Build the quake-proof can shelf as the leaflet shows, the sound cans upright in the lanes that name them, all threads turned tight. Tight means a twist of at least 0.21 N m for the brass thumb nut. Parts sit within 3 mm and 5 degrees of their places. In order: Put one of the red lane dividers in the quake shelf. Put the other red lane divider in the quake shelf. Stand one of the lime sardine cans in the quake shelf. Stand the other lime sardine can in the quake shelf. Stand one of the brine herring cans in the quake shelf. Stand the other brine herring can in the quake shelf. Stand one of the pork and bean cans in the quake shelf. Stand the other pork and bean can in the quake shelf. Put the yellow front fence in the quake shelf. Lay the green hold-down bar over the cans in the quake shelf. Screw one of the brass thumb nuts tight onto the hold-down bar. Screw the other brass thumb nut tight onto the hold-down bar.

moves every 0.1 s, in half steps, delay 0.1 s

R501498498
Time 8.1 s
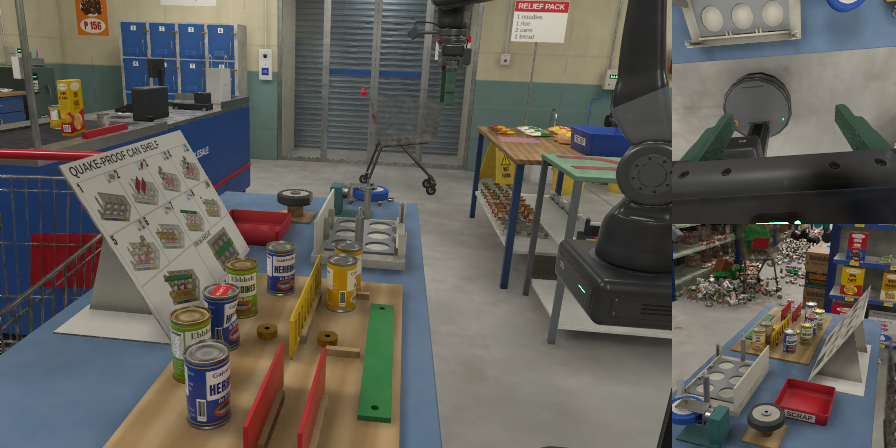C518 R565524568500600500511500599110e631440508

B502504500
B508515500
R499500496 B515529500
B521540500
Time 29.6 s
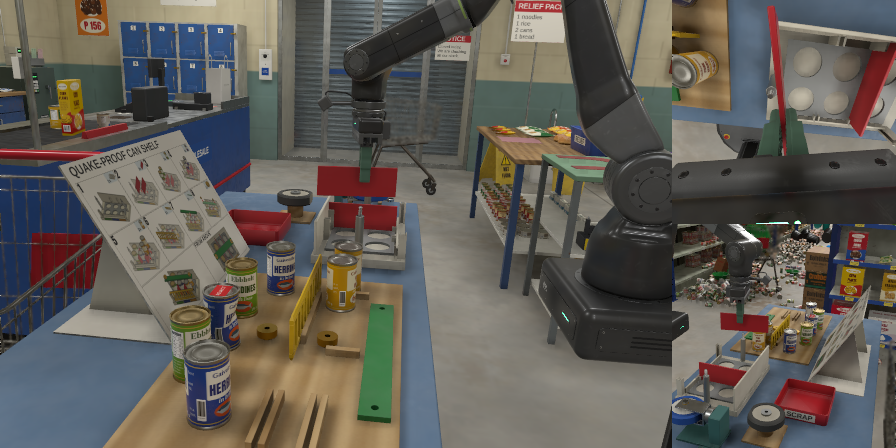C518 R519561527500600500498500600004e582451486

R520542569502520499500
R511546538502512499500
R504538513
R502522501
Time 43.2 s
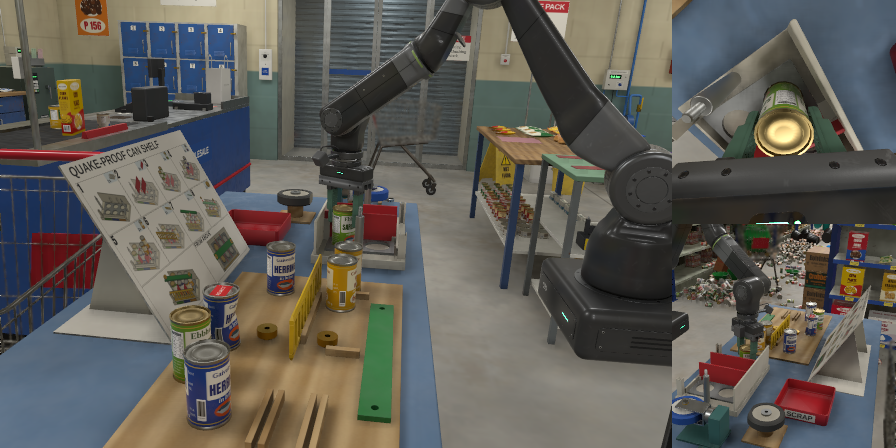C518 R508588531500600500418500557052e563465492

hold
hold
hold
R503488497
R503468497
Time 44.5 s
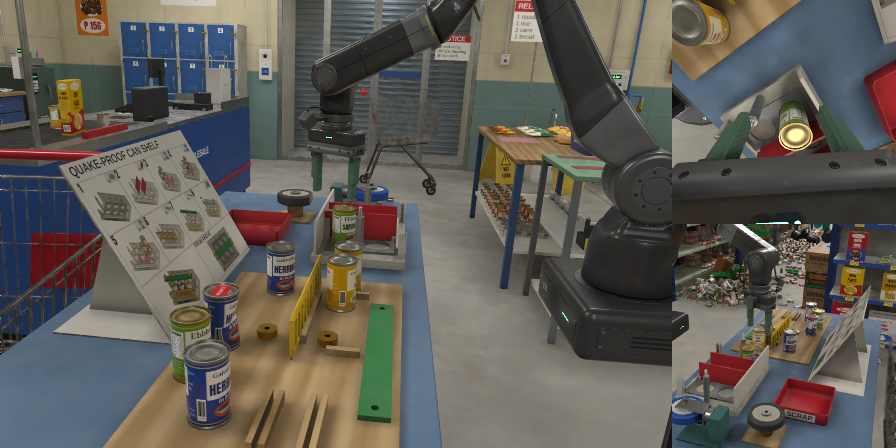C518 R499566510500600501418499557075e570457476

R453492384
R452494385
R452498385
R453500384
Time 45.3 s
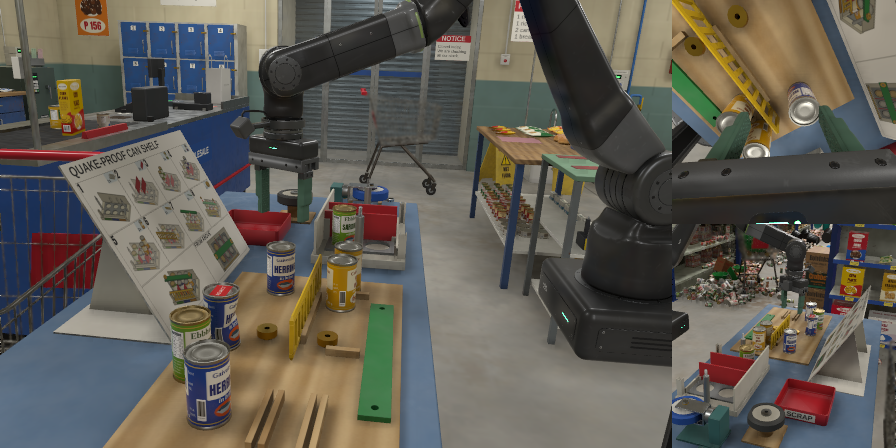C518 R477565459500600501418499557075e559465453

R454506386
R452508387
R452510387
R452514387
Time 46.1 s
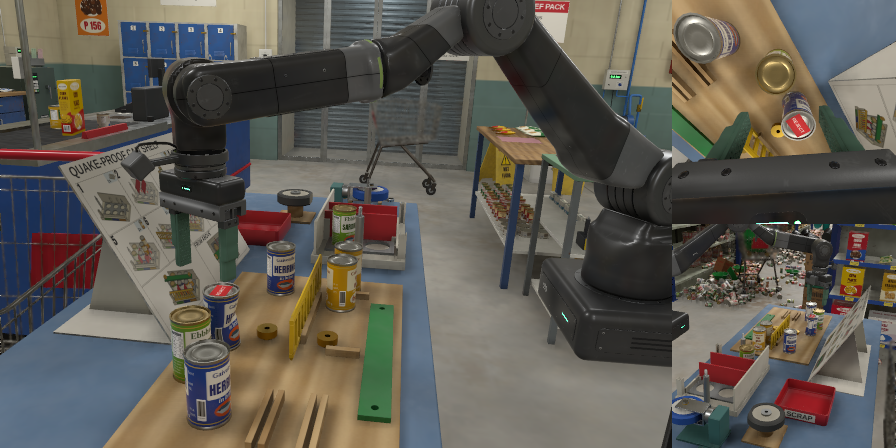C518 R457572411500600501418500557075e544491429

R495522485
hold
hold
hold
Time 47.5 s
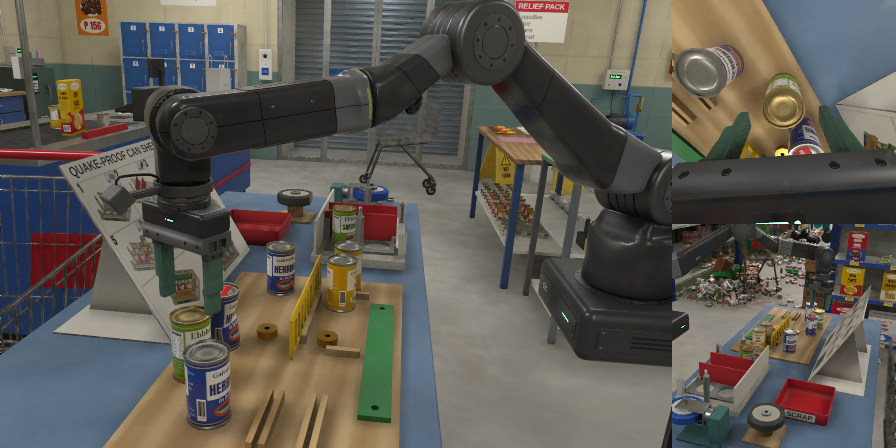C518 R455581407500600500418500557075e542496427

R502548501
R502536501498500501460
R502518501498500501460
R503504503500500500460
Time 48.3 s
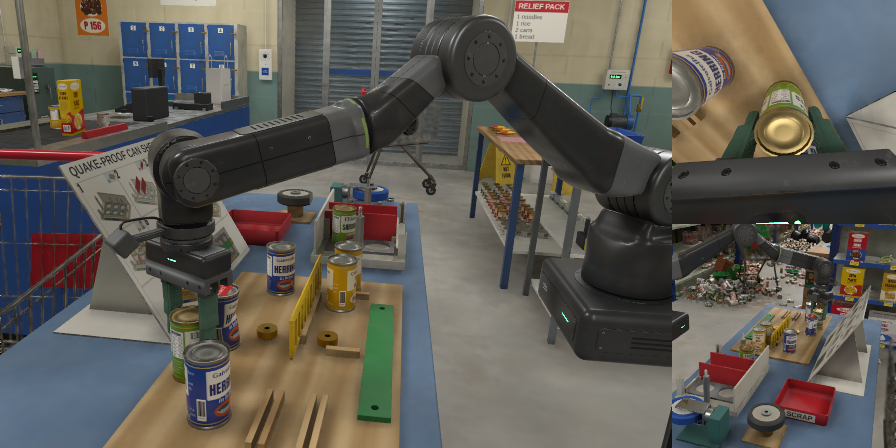C518 R456591407500600500418500557052e541499426

R501498502500500500490
R502498501500500500490
hold
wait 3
R502478501
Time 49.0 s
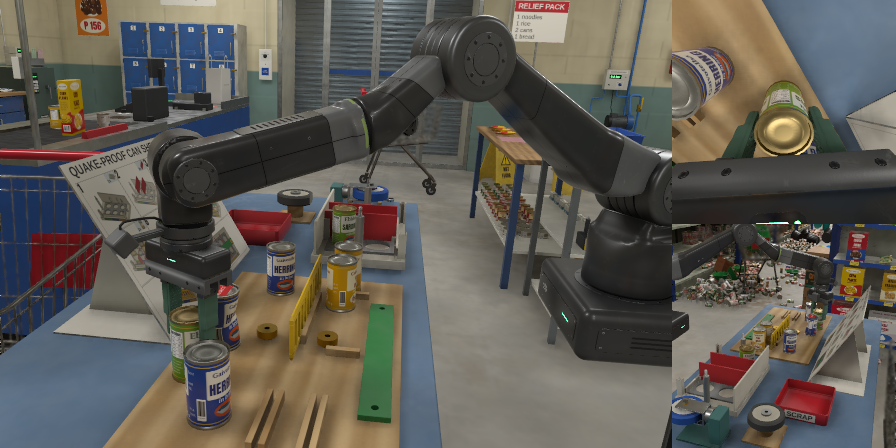C518 R455591407500600500418500557052e540499426

R503454503
R504420507
R508398512
R516386525
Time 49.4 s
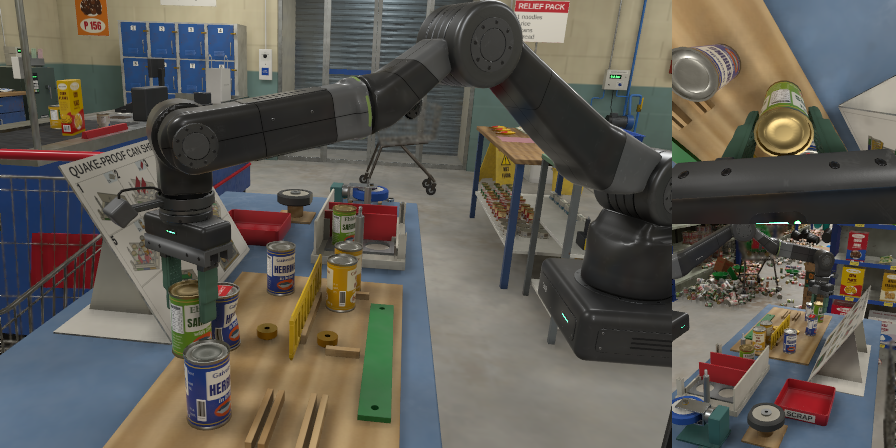C518 R456576408500600500418500557052e544492428

R526390540
R539404561
R548424580
R555450594
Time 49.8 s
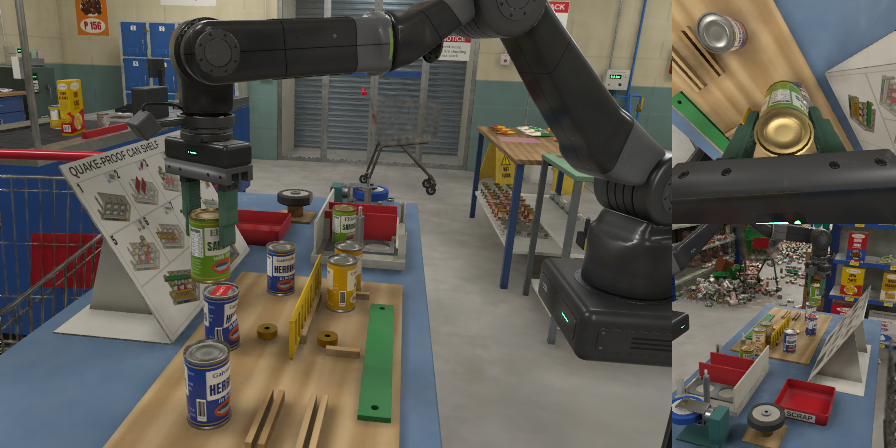C518 R464556421500600500418500557052e553476437

R561474601
R564486604
R564490604
R565490606
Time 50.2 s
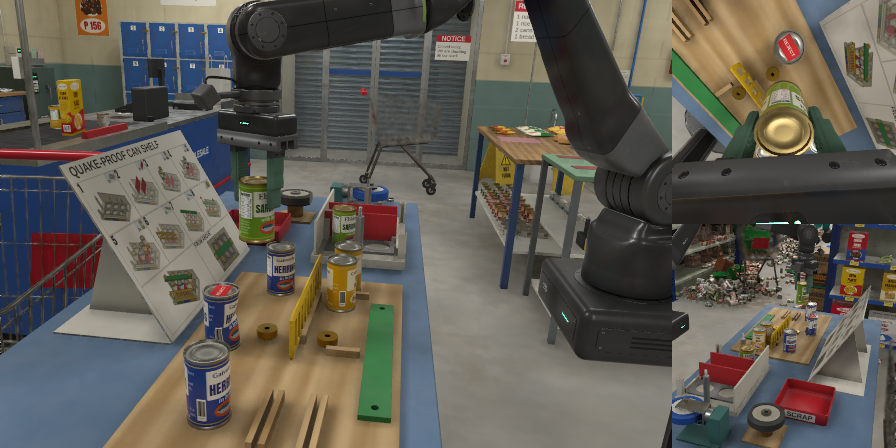C518 R477552443500600500418500557052e564462449

R565492606
R565492606
R564492604
R564492604
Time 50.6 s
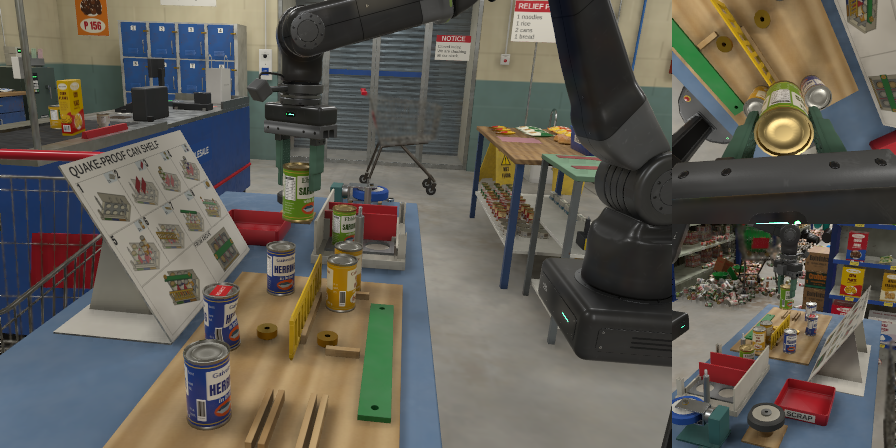C518 R490551467500600500418500557052e574453459

R562492605
R562492605
R564492604
R564490604
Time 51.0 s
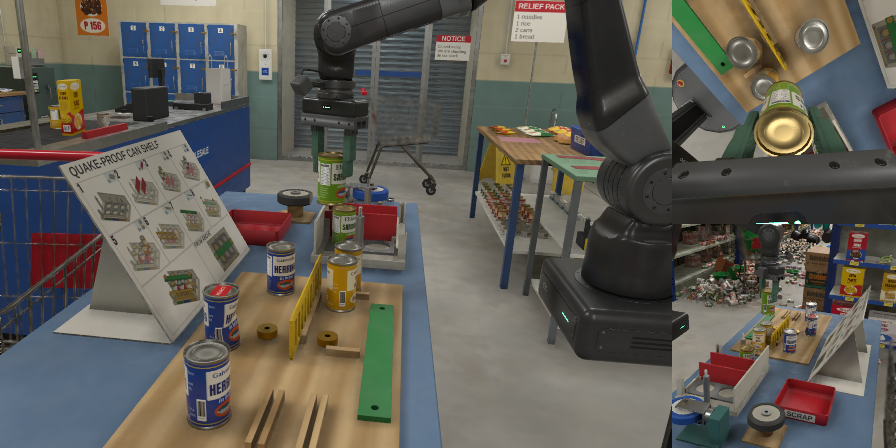C518 R506550493500600500418500557052e583448468

R564492604
R562494605
R562500603
R560514597
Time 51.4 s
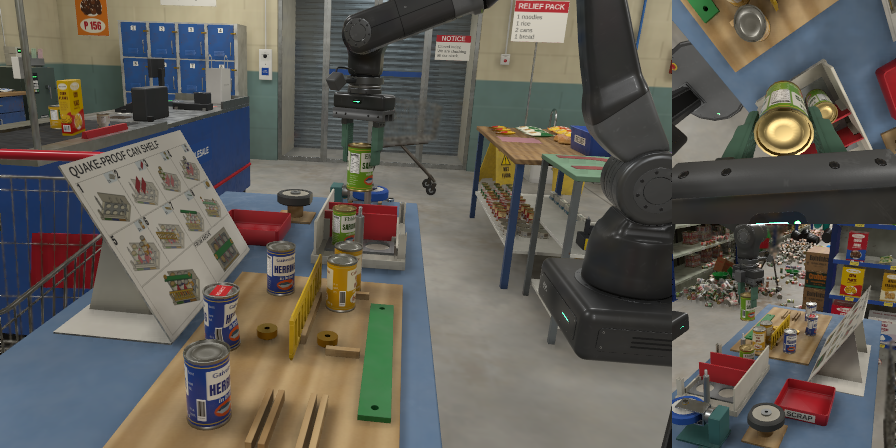C518 R517549513500600500418500557052e590446476

R556534590
R541556567
R528572544
R514564521
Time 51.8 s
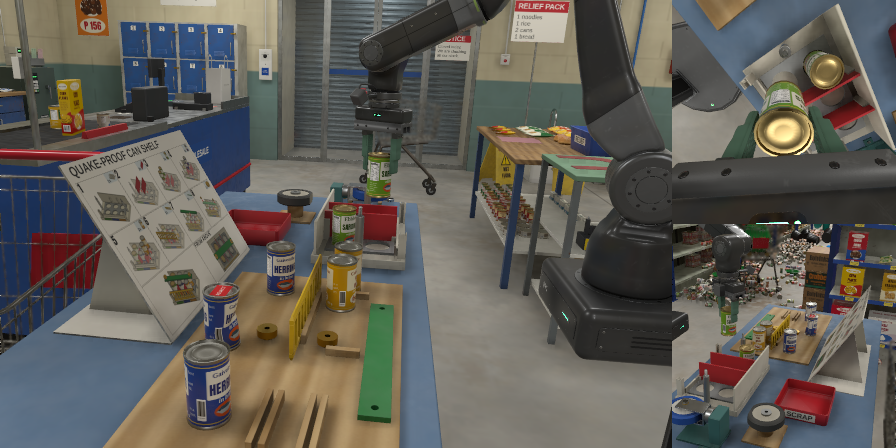C518 R527561529500600500418500557052e587448484

R506544507
R501522498
hold
hold
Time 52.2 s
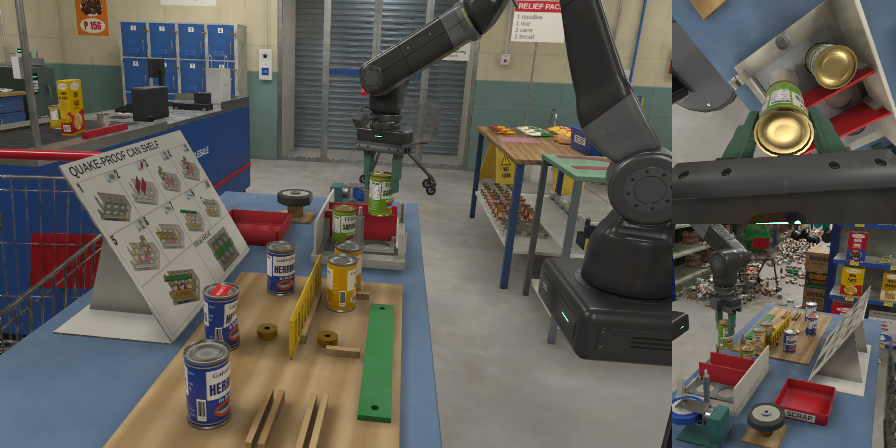C518 R527568529500600500418500557052e584450486

R502496499
hold
hold
R501498496
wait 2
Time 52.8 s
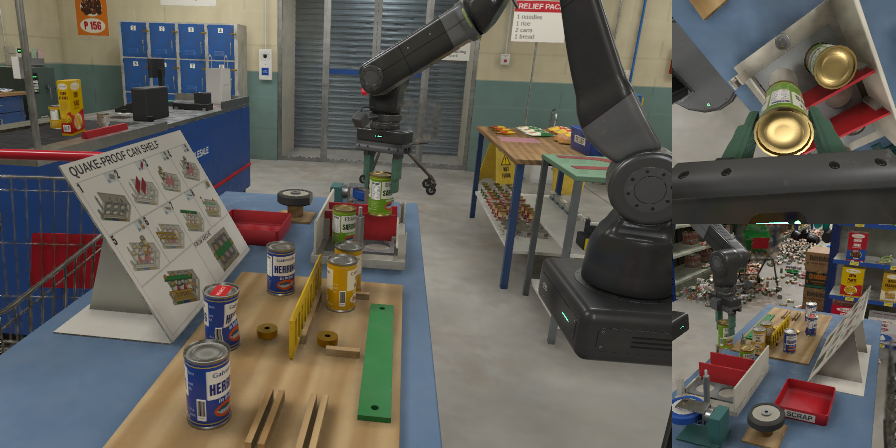C518 R527568529500600500418500557052e584450486

hold
R503514497500502500500
R503532497
R504548499
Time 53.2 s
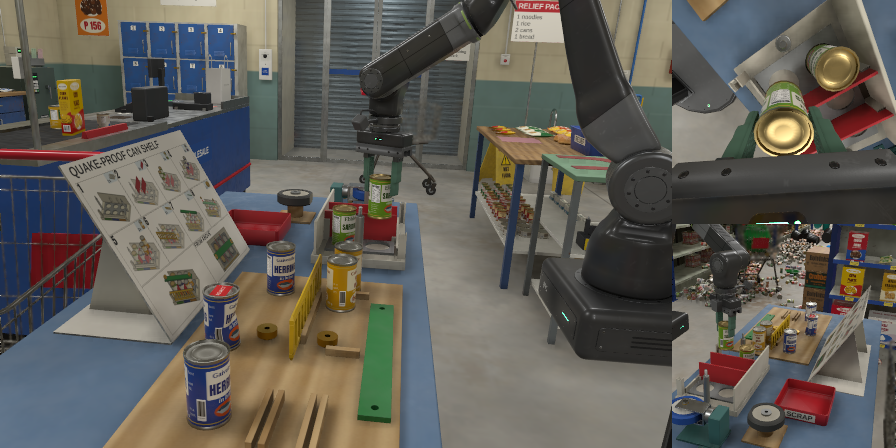C518 R527571529500600500418500557052e582451487

R502554499
R502550499
R501540498
R503530497
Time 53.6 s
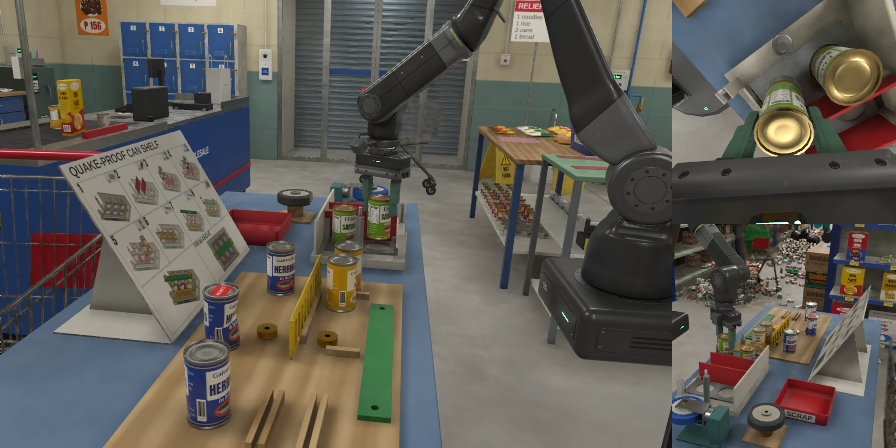C518 R527583529500600500418500557052e575455490

R504520499
R502516499
R502514499
R501508498
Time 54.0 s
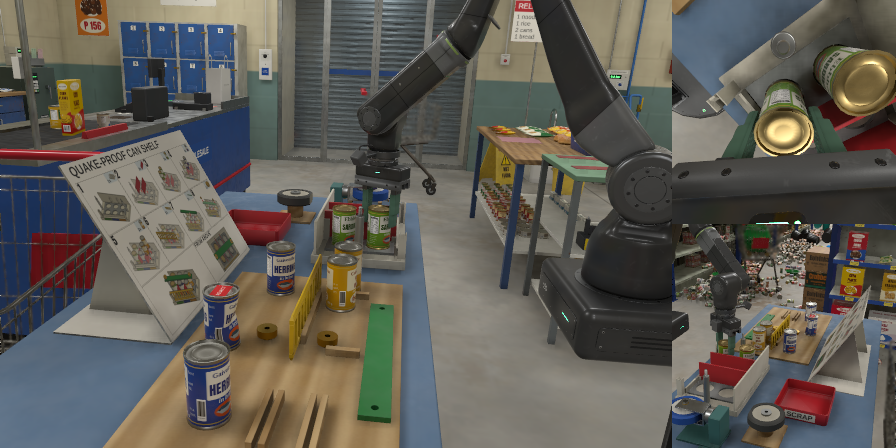C518 R527587529500600500418500557052e573457491

hold
hold
R502500499500500500510
R502500499500500500507
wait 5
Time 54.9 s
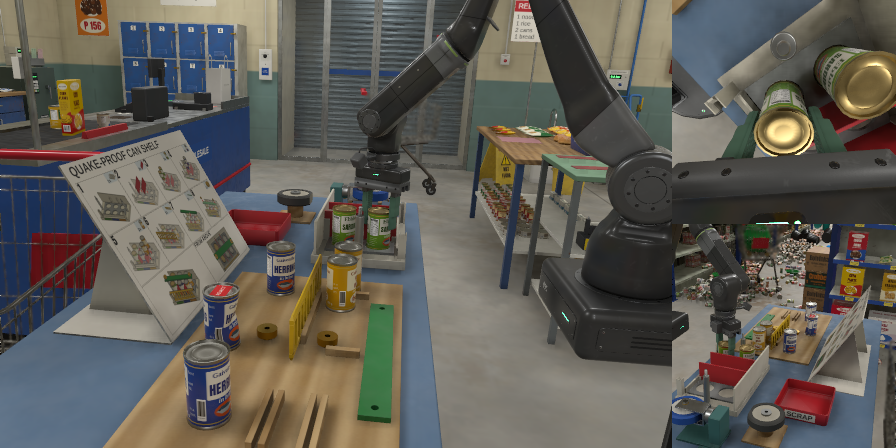C518 R527587529500600500418500557052e573458491

hold
R501488498
R501468498
R501450498
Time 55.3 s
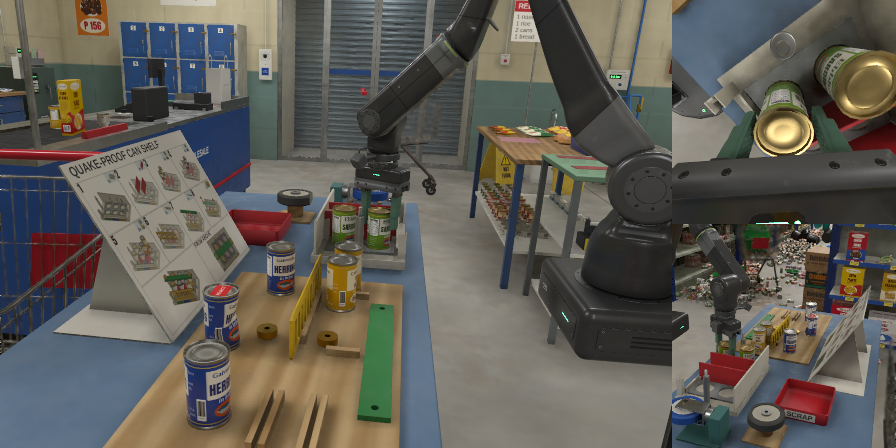C518 R527586529500600500418500557059e574456490

R499438496
R487438483500500500516
R468446463
R448458442
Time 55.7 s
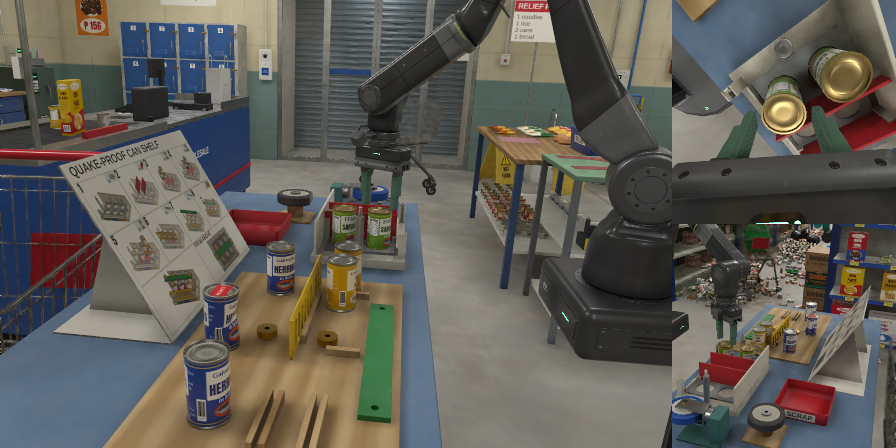C518 R525573527500600500418500557059e580452485

R432470424
R423482416
R420490413
R422494412
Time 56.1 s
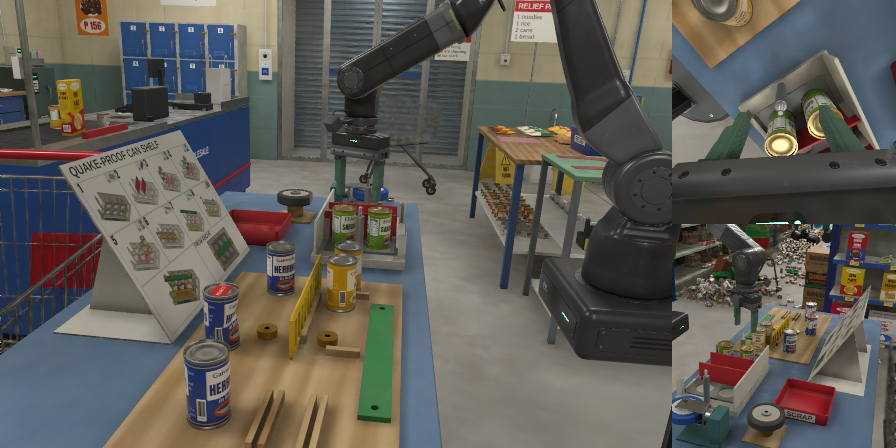C518 R509568510501600500418500557075e574454477

R422498412
R423502414
R423508414
R426514420
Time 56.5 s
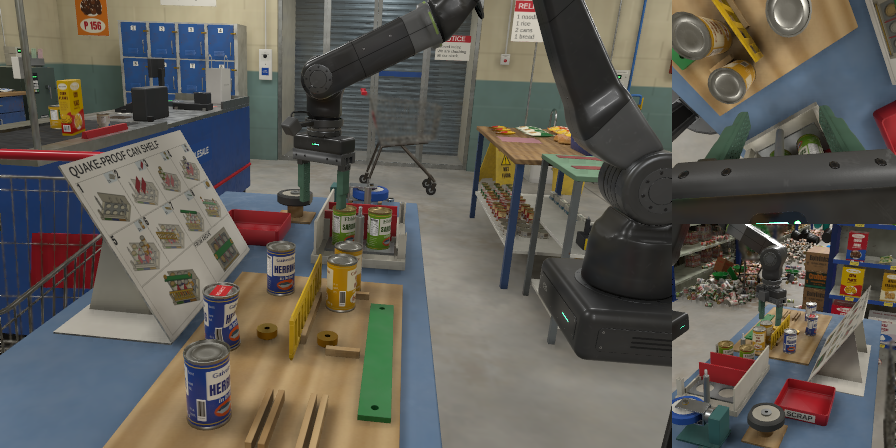C518 R492568491501600501418500557075e565459468

R435522429
R454528449499500502500
R475530472
R493522490
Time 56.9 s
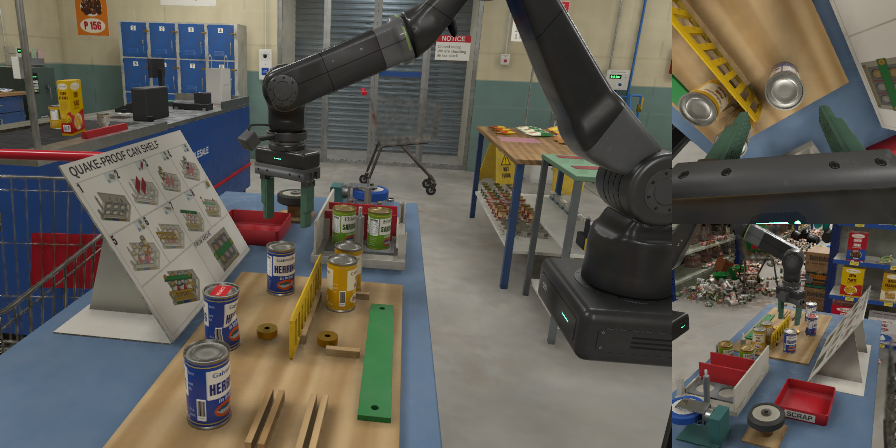C518 R479574477500600500418500557075e556466463

R499510498
hold
R502498501
hold
hold
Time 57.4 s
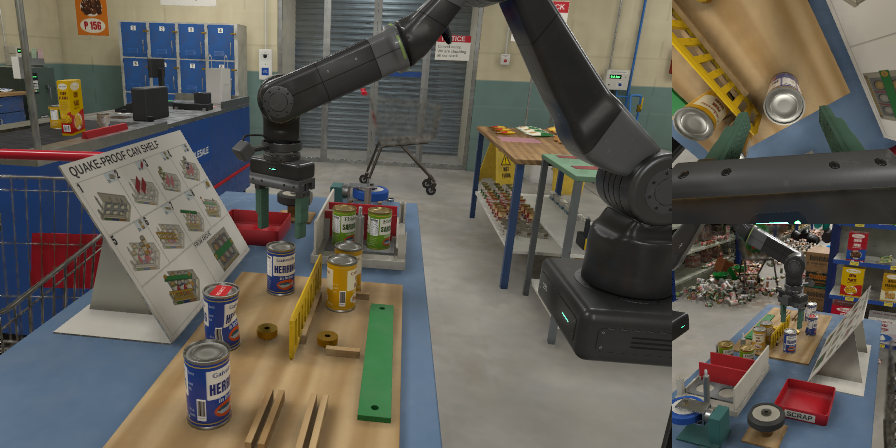C518 R478576477500600500418500557075e556467463

hold
R502498501
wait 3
R502516501
R502536499
R500550500
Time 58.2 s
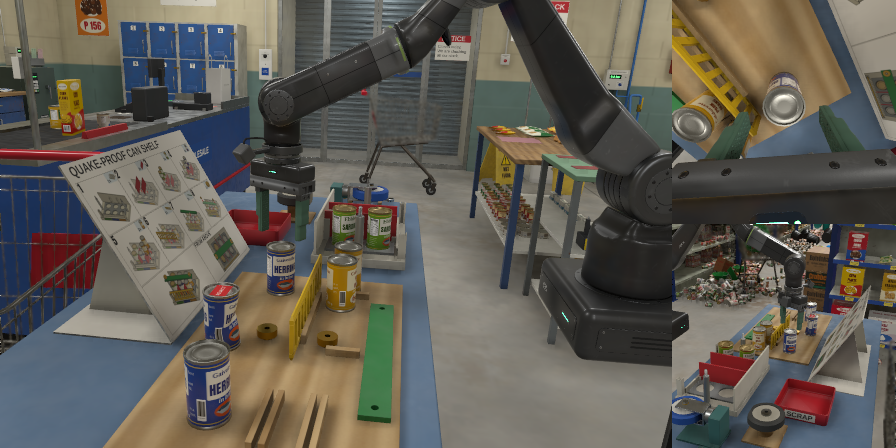C518 R479580477500600500418500557075e554469463

R500554500
R502548499
R502538499500500500460
R502520499500500500460
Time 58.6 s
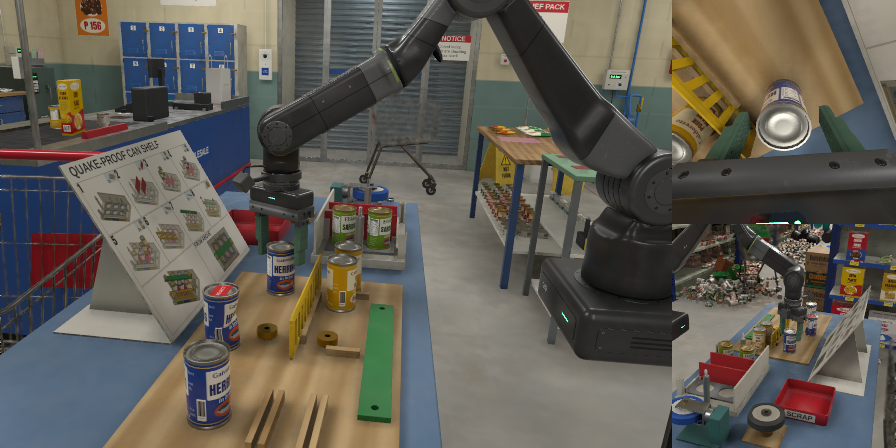C518 R478590477500600500418500557075e550474463

R502506501500500500460
hold
hold
R502498499501500502460
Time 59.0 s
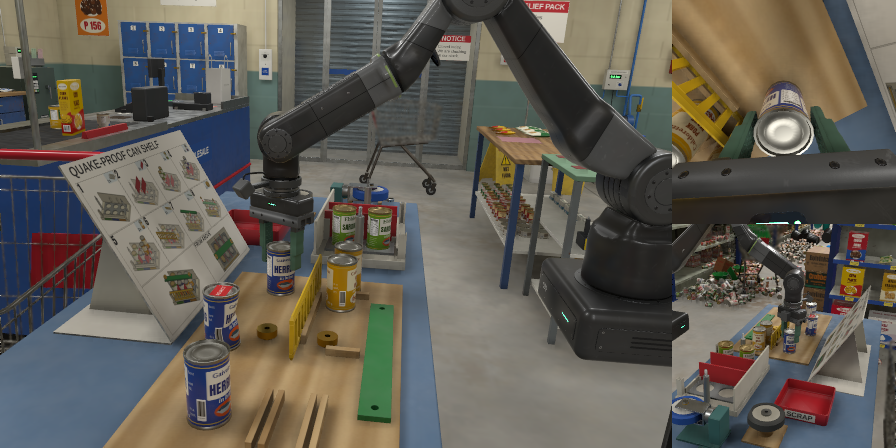C518 R478591477500600500418500557053e549474463

R502498499501500502490
R502498499500500500490
R502498499500500500490
hold
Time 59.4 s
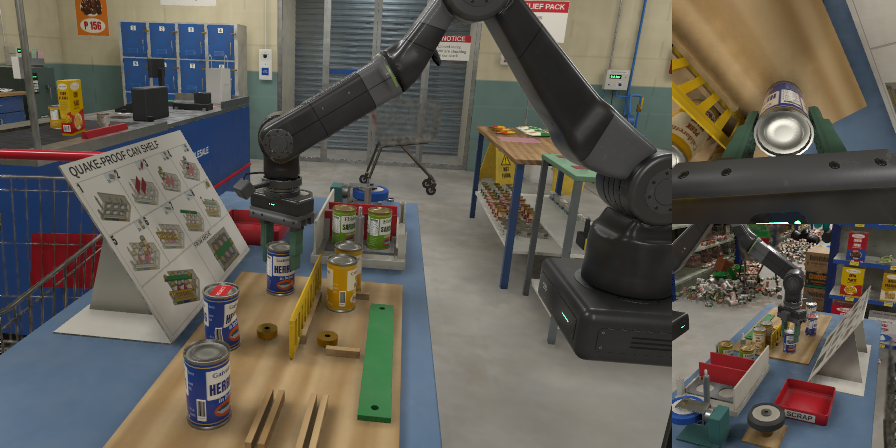C518 R478591477500600500418500557053e549474463

hold
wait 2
R502478501
R504456507
R513434530
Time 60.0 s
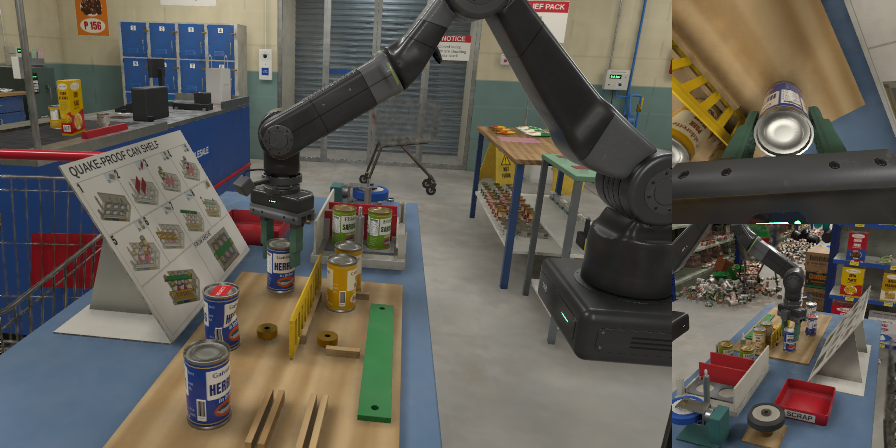C518 R479587477500600500418499557053e551472463

R524422553
R535424577
R544436591
R546448601
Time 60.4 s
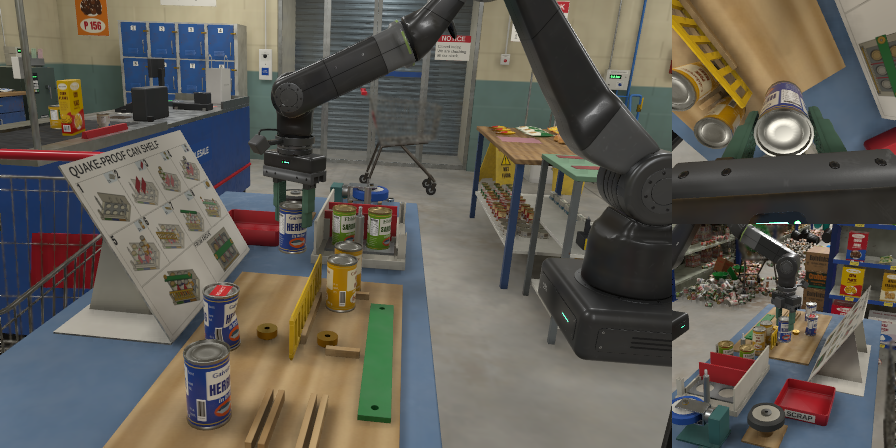C518 R485572493499600500418499557053e561463471

R547456603
R548462605
R548466607
R551472608
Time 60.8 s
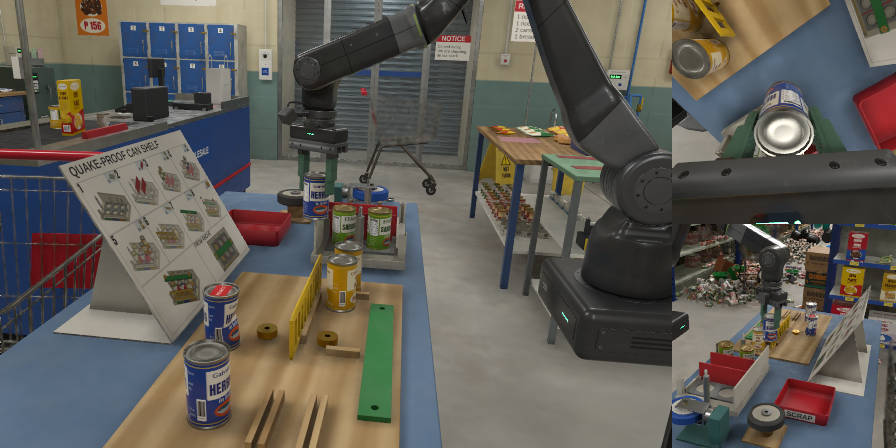C518 R496563516499600500418500557053e568458481

R548474607
R548480607
R549490604
R544508591
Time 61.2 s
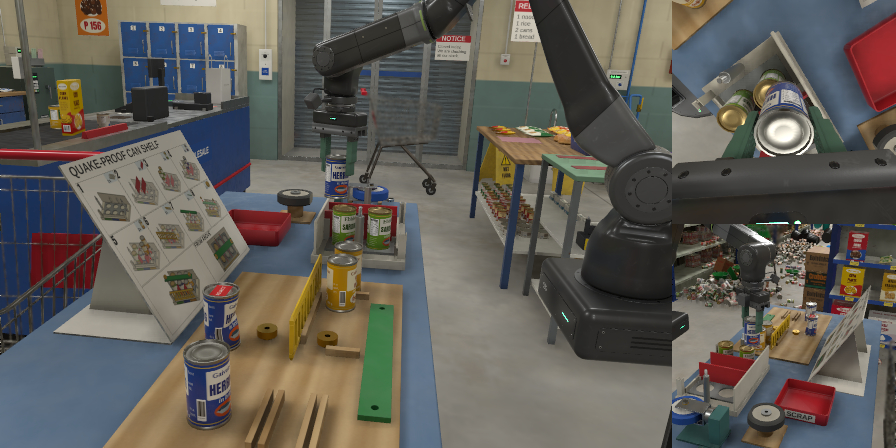C518 R506560540499600500418500557053e573458492

R534524571
R519532542
R509532516
R504520501
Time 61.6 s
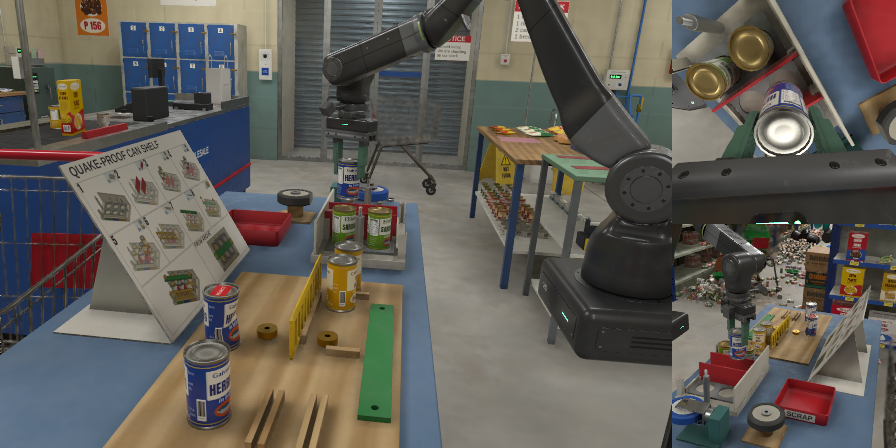C518 R510567551500600500418500557053e571461498

hold
hold
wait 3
R501496496
hold
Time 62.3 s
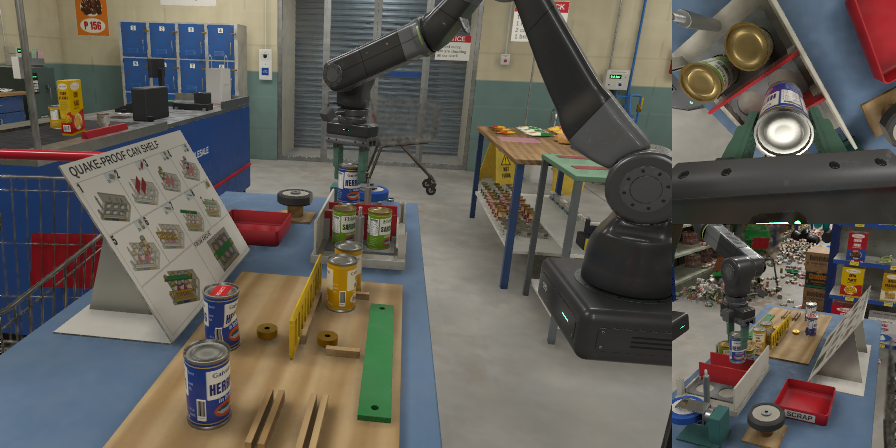C518 R510567551500600500418500557053e571461498

hold
hold
R501514498
R501532498501498498500
R501548498
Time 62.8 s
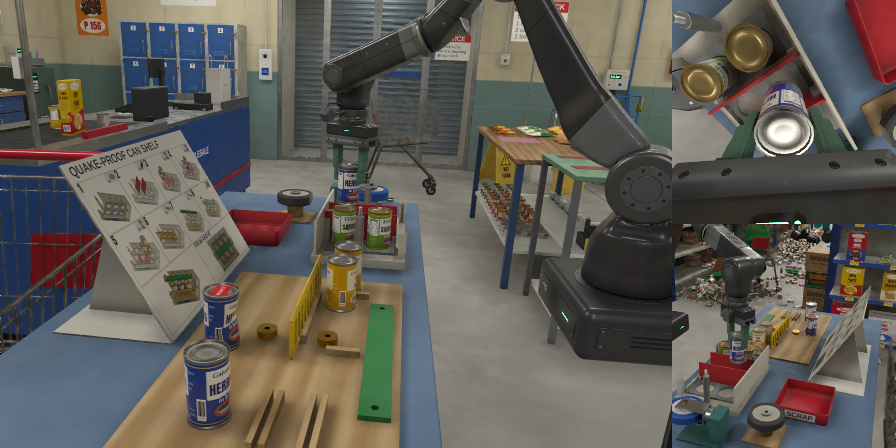C518 R510570551500600500418500557053e569463499

R501556498502500499500
R503552497
R501540498
R502528499
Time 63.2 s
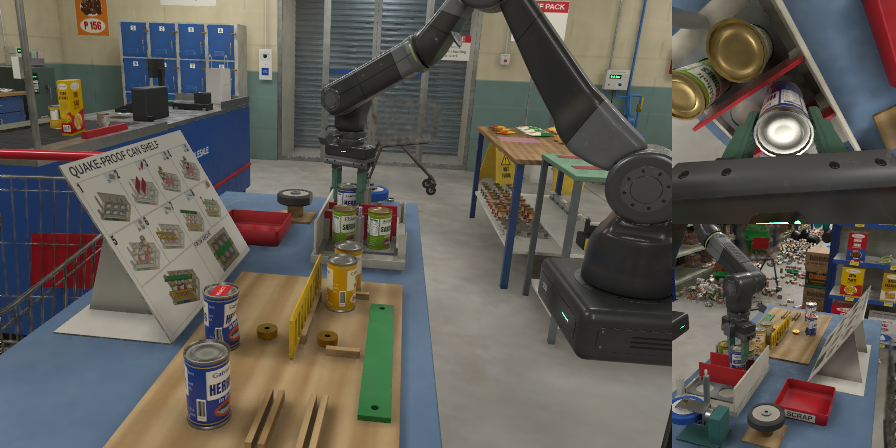C518 R510582551501600501418500557053e565467501

R502520499
R503516497
R501514498
R501508498
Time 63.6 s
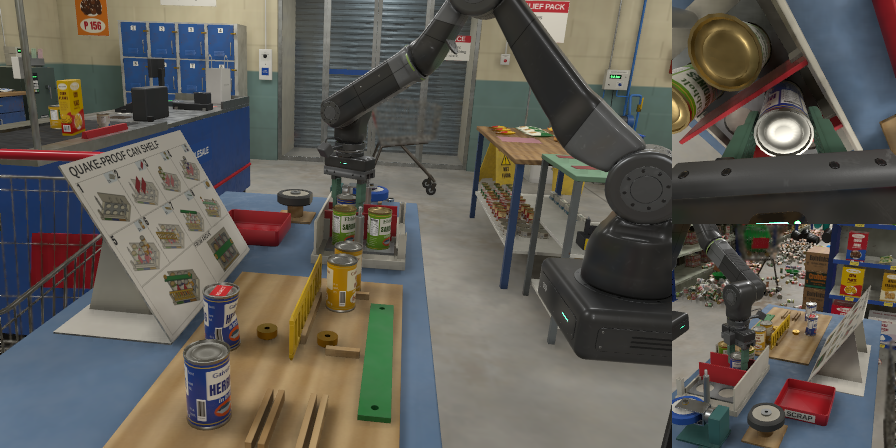C518 R510587551501600501418500557053e563469502

hold
hold
R501500498500500500510
R501500498500500500506
hold
